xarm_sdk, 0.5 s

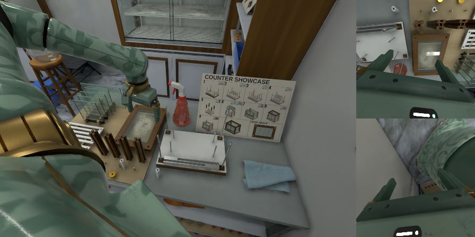R -9 -254 641, 1 0 -100, -32 95 -1, 110. L 318 461 1096, 0 3 -100, -31 95 3, 110. Base. Camera 86 57 1517, 51 49 -71, 69 -72 0
right.set_servo_cartesian([-9.1, -253.8, 640.9, -179.7, 0.5, -161.2])
right.set_gripper_position(850)
left.set_servo_cartesian([318.4, 461.0, 1096.0, 178.4, 0.8, -162.2])
left.set_gripper_position(850)
base.move(0.0, 0.0, 0.0)

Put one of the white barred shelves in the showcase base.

right.set_servo_cartesian([-8.9, -253.8, 641.0, -179.6, 0.6, -161.2])
left.set_servo_cartesian([302.9, 466.9, 1102.7, 180.2, -0.5, -147.5])
